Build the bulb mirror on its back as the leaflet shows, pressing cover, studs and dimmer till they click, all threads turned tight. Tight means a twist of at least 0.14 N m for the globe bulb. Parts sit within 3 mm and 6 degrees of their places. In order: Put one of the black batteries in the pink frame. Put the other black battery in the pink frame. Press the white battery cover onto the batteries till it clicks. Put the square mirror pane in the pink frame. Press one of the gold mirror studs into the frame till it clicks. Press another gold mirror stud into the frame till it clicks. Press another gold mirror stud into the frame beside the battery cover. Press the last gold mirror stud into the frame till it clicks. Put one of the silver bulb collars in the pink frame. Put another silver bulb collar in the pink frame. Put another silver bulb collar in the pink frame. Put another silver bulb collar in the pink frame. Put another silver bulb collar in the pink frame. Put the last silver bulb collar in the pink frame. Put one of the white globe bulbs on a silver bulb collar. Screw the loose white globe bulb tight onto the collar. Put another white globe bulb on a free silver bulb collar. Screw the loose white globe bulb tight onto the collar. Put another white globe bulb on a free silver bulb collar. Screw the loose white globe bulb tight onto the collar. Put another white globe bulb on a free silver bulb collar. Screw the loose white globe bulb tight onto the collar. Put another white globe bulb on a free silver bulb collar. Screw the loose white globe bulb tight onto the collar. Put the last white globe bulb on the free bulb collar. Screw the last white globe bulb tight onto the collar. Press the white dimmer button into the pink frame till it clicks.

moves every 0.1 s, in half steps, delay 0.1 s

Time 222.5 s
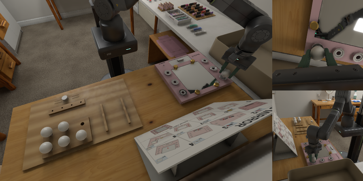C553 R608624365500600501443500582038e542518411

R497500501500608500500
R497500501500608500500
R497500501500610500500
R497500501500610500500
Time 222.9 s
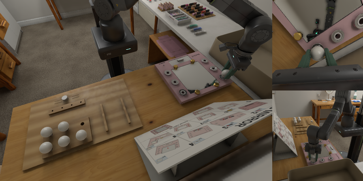C553 R608624365500600500523500597038e542518411

R497500501500610500500
R497500501500610500500
R497500501500608500500
R497500501500608500500
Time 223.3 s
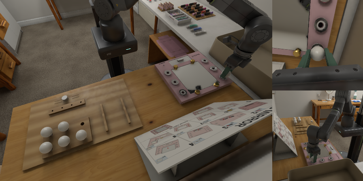C553 R608624365500600500588500548038e542518411

R497500501500610500500
R497500501500610500500
R497500501500610500500
R497500501500610500500
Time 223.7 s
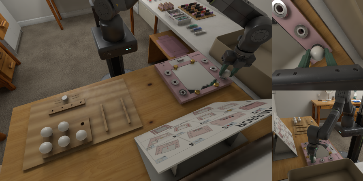C553 R608624365500600500595500468038e542518411

R497500501500608500500
R497500501500608500500
R497500501500610500500
R497500501500610500500
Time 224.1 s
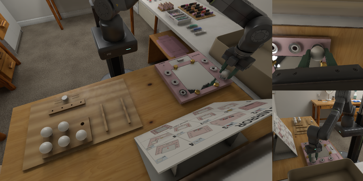C553 R607624365500600500540500408038e542518411

R497500501500602500500
R497500501500562500500
R497500501500522500500
hold
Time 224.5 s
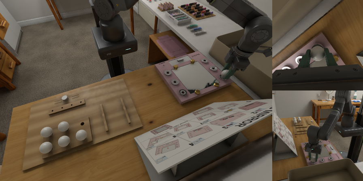C553 R607624365500600500482500402038e542518411

hold
R497500501500498500510
R497500501500498500506
hold
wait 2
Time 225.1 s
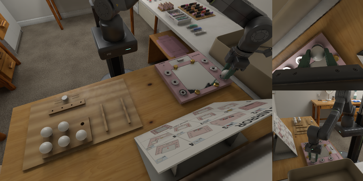C553 R607624365500600500481500402046e542518411

hold
R497496501500492500500
R497496501500450500500
R499496502500406500500
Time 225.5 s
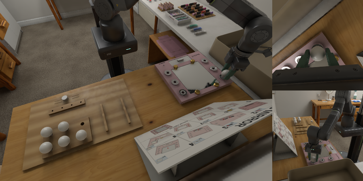C553 R607624365499600500488500401044e542518411

R499498502500386500500
R498498499500382500500
R498498499500382500500
R497498501500382500500
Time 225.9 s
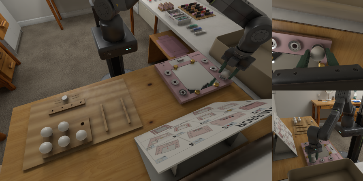C553 R607624365500600500568500426044e542518412

R497498501500382500500
R497498501500382500500
R497498501500382500500
R497498501500382500500
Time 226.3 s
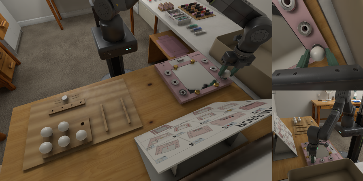C553 R607625365500600499600500507044e542518412

R497498501500382500500
R497498501500384500500
R497496501500384500500
R498496499500382500500
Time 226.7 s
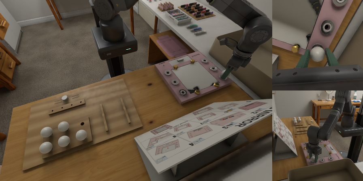C553 R607625365500600500557500582044e542518412

R498498499500382500500
R497500501500382500500
R497498501500382500500
R497496501500382500500
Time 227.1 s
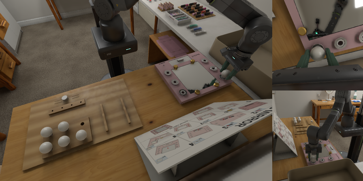C553 R607625365500600500470500595044e542518411

R497498501500382500500
R497498501498382499500
R497498501498382499500
R499498502500382500500
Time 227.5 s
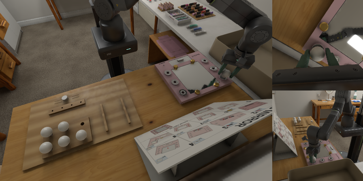C553 R607624365500600500407500536044e542518411

R499498502500382500500
R497498501500382500500
R497498501500384500500
R497498501500392500494
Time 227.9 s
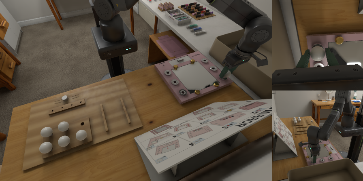C553 R607624365499600500414500449044e542518411

R497498501500432500500
R497498501501476498500
hold
hold
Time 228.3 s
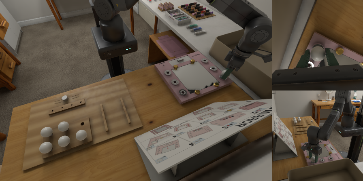C553 R607625365500600500442500419039e542518411

R497496501500500500494
hold
R497496501500500500494
R497496501500510500500
R497496501500550500500
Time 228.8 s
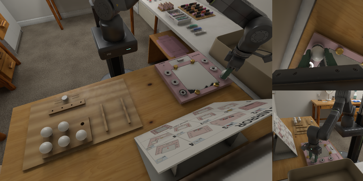C553 R607625365500600500442500419038e542518411

R497498501500594500500
R497498501500614500500
R497498501500618500500
R497498501500618500500
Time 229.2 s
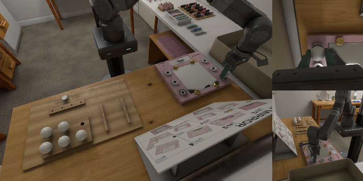C553 R607625365500600500406500466038e542518411

R497498501500618500500
R497498501500618500500
R497498501500618500500
R497498501500618500500
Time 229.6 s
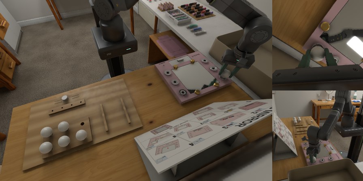C553 R608625365500600500415500552038e542518411

R497496501500618500500
R496496501500618500500
R496496501500618500500
R496496501500618500500
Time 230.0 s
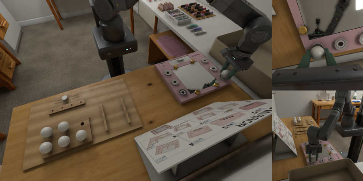C553 R608625365500600500488500599038e542518412

R497496501500618500500
R497496501500618500500
R497496501500616500500
R497496501500616500500
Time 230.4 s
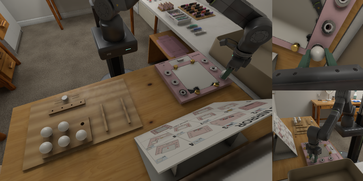C553 R608625365500600500570500571038e542518411

R497496503500618500500
R497496503500618500500
R497496501500618500500
R497496501500618500500
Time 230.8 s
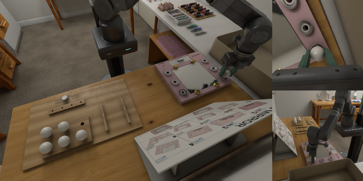C553 R608625365500600500599500490038e542518411

R497496501500618500500
R497496501500618500500
R497496501498618499500
R497496501498618499500
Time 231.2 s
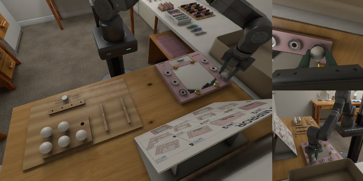C553 R607625365500600500554500416038e542519411

R499496502500610500500
R499496502500568500500
R497496501498524499500
hold
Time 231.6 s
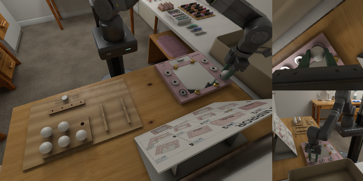C553 R607625365499600500483500402038e542519411

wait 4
R499494502
hold
hold
R499494502500500500510
R497494501500500500506
hold
hold
hold
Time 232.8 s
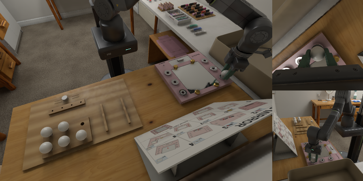C553 R607625365499600500481500402038e542518411

hold
hold
hold
R498500499500472500500
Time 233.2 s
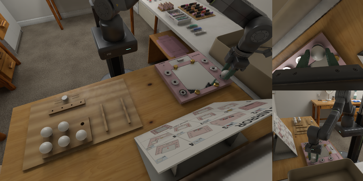C553 R607625366500600500481500402044e542518411

R497498501500426500500
R497498501500394500500
R497498501501384498500
R497498501501382498500
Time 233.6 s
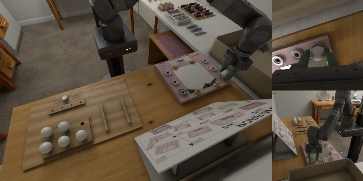C553 R607625365499600500529500404044e542518411

R497498501500382500500
R499498502500382500500
R499498502500382500500
R498498499500382500500
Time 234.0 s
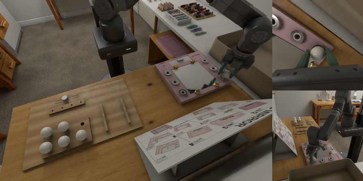C553 R608625366500600500593500463044e542518411

R497498501500382500500
R497498501500382500500
R497496501500382500500
R497496501500382500500
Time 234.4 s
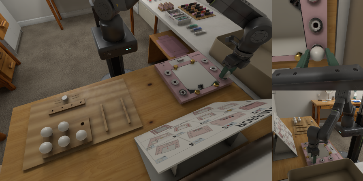C553 R608625366500600500587500550044e542518411

R497498501500382500500
R497498501500382500500
R497498501500384500500
R497498501500384500500
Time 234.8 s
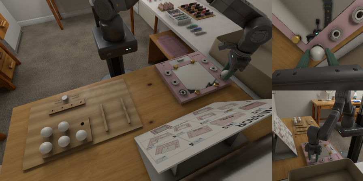C553 R608625366500600500514500599044e542518411

R498498499500382500500
R498498499501382498500
R497498501501382498500
R497496501500382500500
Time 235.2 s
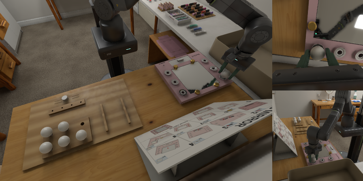C553 R608625365500600501432500573044e542518411

R497496501498382499500
R497498501498382499500
R497498501500382500500
R497498501500382500500
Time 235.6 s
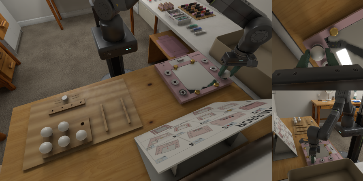C553 R607625365500600500400500492044e542518411

R497498501500382500500
R497498501500410500494
R498498499500458500500
hold
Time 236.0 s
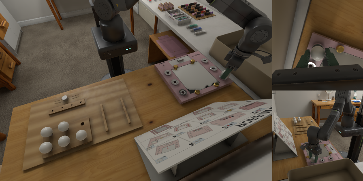C553 R607625366499600500438500422044e542518411

R497498501500500500494
hold
R497498501500500500494
R497498501500526500500
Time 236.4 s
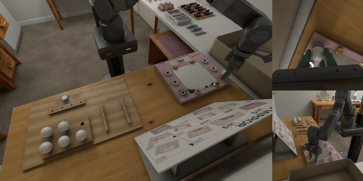C553 R607625365499600500442500419038e542518411

R497498501500574500500
R497498501500608500500
R497498501500616500500
R497498501500618500500
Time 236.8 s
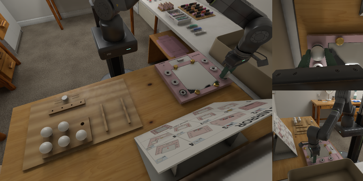C553 R607625365500600500406500466038e542518411

R497498501500618500500
R497498501500618500500
R497498501500618500500
R497498501500618500500
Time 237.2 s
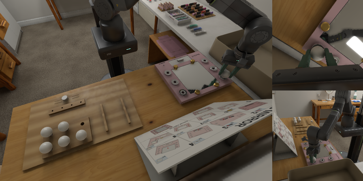C553 R608625365500600501415500552038e542518411

R497498501500618500500
R497498501500618500500
R497498501500618500500
R497498501500618500500
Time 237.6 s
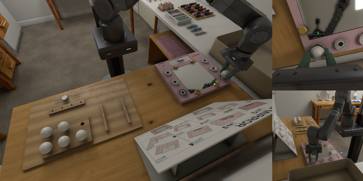C553 R608625365500600500488500599038e542518411

R497498501500618500500
R497498501500618500500
R497498501500618500500
R497498501500618500500
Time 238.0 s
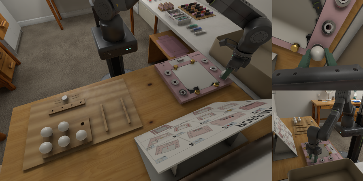C553 R608625365500600500570500571038e542518411

R497498503500618500500
R497498503500618500500
R497498503500616500500
R497496501500616500500
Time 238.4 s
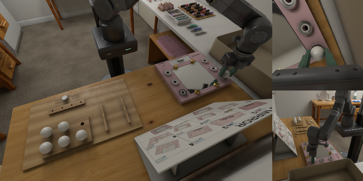C553 R608625365500600500599500489038e542518411

R497496501500618500500
R497496501500618500500
R497496501500618500500
R497496501500618500500
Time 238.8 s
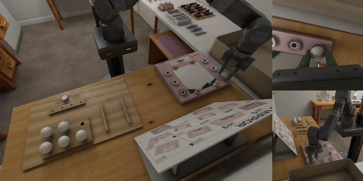C553 R607625365500600500554500416038e542518411

R499496502500618500500
R499496502500592500500
R499496502501544498500
hold
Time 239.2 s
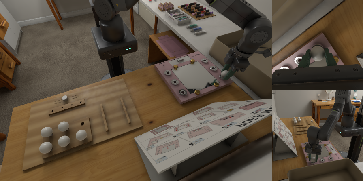C553 R607625365499600500482500402038e543519411

hold
R497496501500500500510
R497496501500500500506
hold
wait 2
